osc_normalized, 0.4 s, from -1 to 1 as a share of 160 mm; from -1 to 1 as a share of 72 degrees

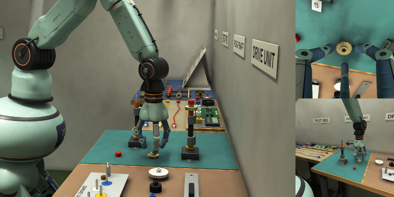R 399 -275 841, 0 -1 -100, 89 -45 0, 48, tips 0 -32 147, 27 16 147, -28 16 147. Base. Camera 292 -1378 1230, 8 98 -20, 100 -8 0

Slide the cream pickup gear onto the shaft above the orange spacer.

[-0.009, -0.001, -0.124, 0.000, 0.000, 0.000, 0.51, 0.000, 0.046, 0.000, -0.043, -0.026, 0.001, 0.038, -0.023, 0.000, 0.000, 0.000, 0.000]
